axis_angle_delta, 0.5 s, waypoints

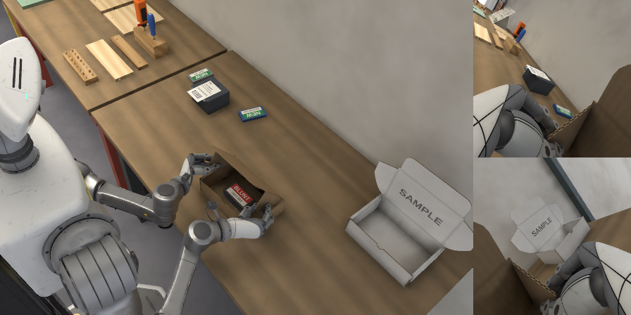R 567 -130 111, 86 40 -30, 43 -90 1, 0, tips 17 43 133, 24 60 136, 6 58 136, -11 53 131. L 551 92 113, 92 -26 -30, -27 -96 0, 0, tips 17 -43 134, 24 -59 136, 7 -58 136, -11 -55 130. Base. Camera 61 -603 1176, 41 49 -77, 79 -61 3

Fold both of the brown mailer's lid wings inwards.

right position: 0.1 0.2 -0.3; rotation: 0.20 0.76 0.61 0.8; gripper: 0.8; thumb: -0.1 -0.5 0.0; index: -0.1 0.6 0.0; middle: 0.0 0.6 0.0; ring: 0.0 0.6 0.0
left position: 0.2 -0.3 -0.2; rotation: -0.05 0.47 -0.88 1.0; thumb: 0.2 -2.3 -1.0; index: -0.2 1.7 -0.8; middle: -0.2 1.4 -0.8; ring: 0.0 0.0 0.0
base: 0.0 0.0 0.0
